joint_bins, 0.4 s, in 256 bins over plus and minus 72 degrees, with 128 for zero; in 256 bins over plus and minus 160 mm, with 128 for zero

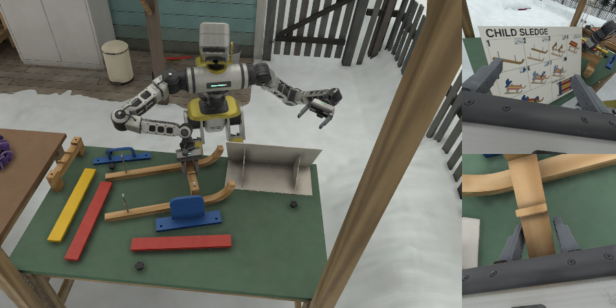R joints 70 56 -90 131 -135 78 77, 401 -178 86, 44 3 -90, 5 -100 0, 46. L joints -21 40 59 108 124 -90 121, 317 404 264, 59 -78 -19, -80 -60 -3, 110. Torso joints 334. Base. Camera 1550 -228 1318, -70 15 -69, 18 98 2

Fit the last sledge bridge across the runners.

130 128 130 129 131 130 127 106 128 128 128 128 128 128 128 255 128 128 128 128
